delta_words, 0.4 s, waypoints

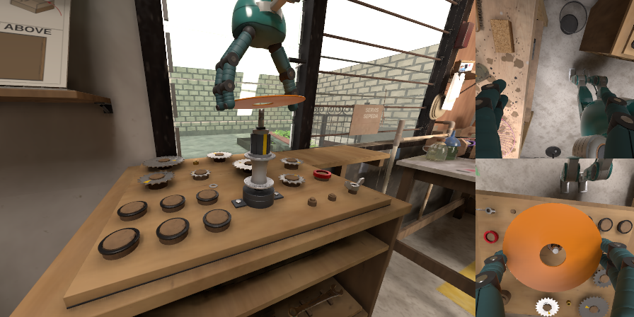R 39 -17 287, 5 99 -9, -87 0 -50, 123, tips 0 -74 146, 12 66 146, -12 68 146. L -419 -181 -101, 0 100 0, 87 0 50, 126, tips 0 75 145, 12 -74 147, -12 -74 147. Base. Head -30 16. Camera 180, 0 27 96, 100 0 0

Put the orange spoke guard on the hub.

R left 1 down 30 near 2 tipnear 1 close 15t500518505i500484503m500482503 L right 0 B500500500
